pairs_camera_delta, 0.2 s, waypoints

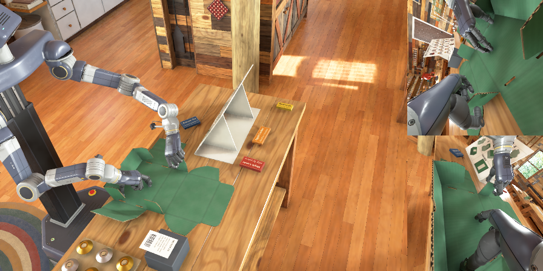R -289 229 1525, 12 74 66, 88 -38 28, 96, tips 15 -12 122, 24 106 124, 6 107 125, -10 40 66, -22 39 59. L -101 123 1571, 48 74 47, 31 -65 70, 21, tips 16 -22 106, 17 -72 107, 6 -44 74, -10 -40 66, -21 -39 60. Base. Camera 1169, -9 -75 -66

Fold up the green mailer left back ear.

R: position x=-3 y=+13 z=+12 rotation rx=-0.5 ry=-2.0 rz=+2.1 grip=-7 thumb thumb_x=+0 thumb_y=+4 thumb_z=+1 index index_x=+0 index_y=+0 index_z=+0 middle middle_x=-1 middle_y=-9 middle_z=+3 ring ring_x=+0 ring_y=+1 ring_z=+1 little little_x=+1 little_y=+0 little_z=+1 | L: position x=+2 y=+1 z=+0 rotation rx=+0.0 ry=-0.1 rz=+0.1 grip=-3 thumb thumb_x=+0 thumb_y=-1 thumb_z=+0 index index_x=+1 index_y=+5 index_z=+0 middle middle_x=+0 middle_y=+0 middle_z=+0 ring ring_x=+0 ring_y=+0 ring_z=+0 little little_x=+0 little_y=+0 little_z=+0 | base forward=+0 left=+0 turn_left=+0.0
